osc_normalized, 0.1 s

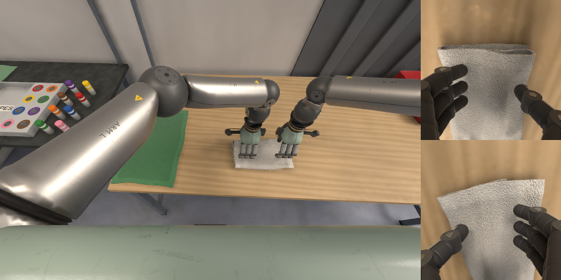R 498 -309 856, 0 0 -100, -100 4 0, 58, tips 0 -38 145, 23 37 147, 0 37 147, -23 37 147. L 497 -153 855, -1 0 -100, 100 -5 -1, 60, tips 0 40 145, 23 -38 147, 0 -38 147, -23 -38 147. Base. Head 0 57. Camera 126 -3 1498, 54 0 -84, 0 -100 0

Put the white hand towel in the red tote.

[0.006, -0.003, -0.045, 0.000, 0.000, 0.000, 0.17, 0.000, -0.037, 0.006, 0.000, 0.015, 0.001, 0.000, 0.023, 0.000, 0.000, 0.023, 0.000, 0.003, 0.000, -0.039, 0.000, 0.000, 0.000, 0.09, 0.000, -0.008, 0.000, 0.000, 0.000, 0.000, 0.000, 0.000, 0.000, 0.000, 0.000, 0.000, 0.000, 0.000, 0.000, 0.000, 0.000]
